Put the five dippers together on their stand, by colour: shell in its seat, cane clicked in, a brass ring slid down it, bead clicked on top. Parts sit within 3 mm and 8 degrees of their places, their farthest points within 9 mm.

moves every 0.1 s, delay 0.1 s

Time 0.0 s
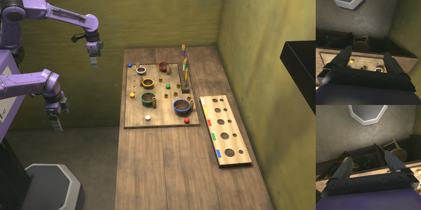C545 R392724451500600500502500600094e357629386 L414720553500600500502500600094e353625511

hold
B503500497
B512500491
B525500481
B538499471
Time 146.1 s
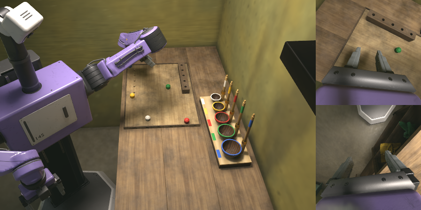C545 R402724360500600500573500568094e325637348 L483742582558579521535500406046e490658505

L430512545499483504500e487533547
L438516540499487503500e485536545
L448518533499491502500
L464517523
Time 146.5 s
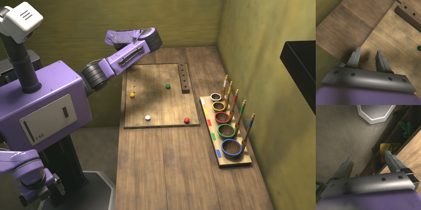C545 R402724360500600500573500568094e325637348 L460746596550581529551500414046e486668521

L479514513500498501500
L490510506
L496506502
L499503501
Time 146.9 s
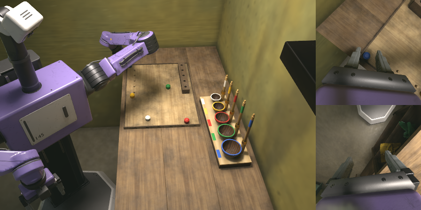C545 R402724360500600500573500568094e325637348 L453751601549582530553500415046e482677528

hold
hold
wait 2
L500508500
L500517500
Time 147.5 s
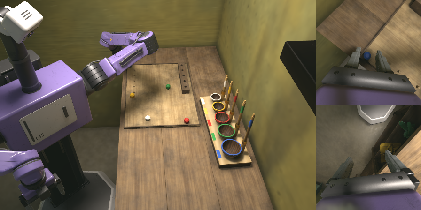C545 R402724360500600500573500568094e325637348 L453751601548582531553500415046e482677529

L500524500
L500524500
L500517499
L500509499500499500460
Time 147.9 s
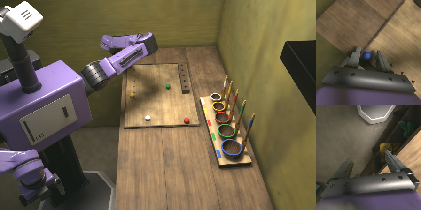C545 R402724360500600500573500568094e325637348 L453758601548582530553500415046e481680530

L500503500500500500460
L500501500500500500460
L500500500500500500490
L500499500500500500490
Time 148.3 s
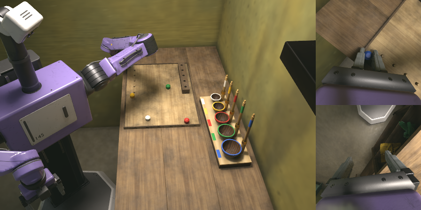C545 R402724360500600500573500568094e325637348 L453760601548582531554500416025e481681531

L501492499500500500490
L504482496
L513470485500501500500
L523462471500503500500
L535459457500506500500
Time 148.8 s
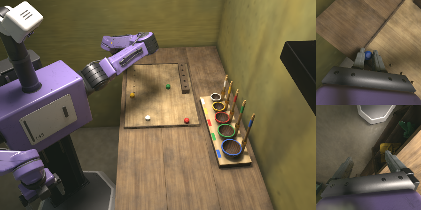C545 R402724360500600500573500568094e326637348 L454755600548582531553500416025e482677528

L544461447500509500500
L549464441499512500500e516456436
L551468437499515500500e513463431
L552471435499517500500e509469428
